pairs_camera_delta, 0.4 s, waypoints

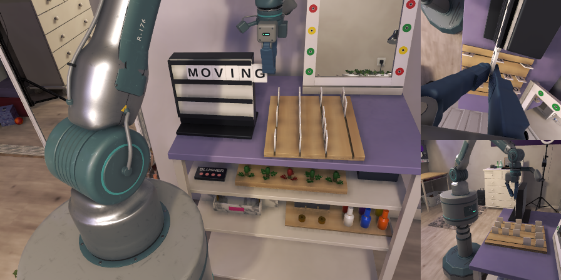R 166 -195 967, 9 81 58, 28 -59 76, 3. Camera 638, -11 -80 -58

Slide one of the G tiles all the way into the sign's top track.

position x=-10 y=-1 z=+3 grip=-3
